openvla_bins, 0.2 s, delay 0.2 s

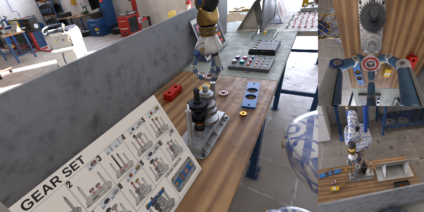R 188 -116 721, 17 82 54, -43 -44 79, 41, tips 0 -29 146, 24 15 146, -24 15 146. Base. Camera 555, -17 -83 -54

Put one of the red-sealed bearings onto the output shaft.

121 131 120 128 128 128 47 128 128 128 128 128 128 128 128 128 128 128 128
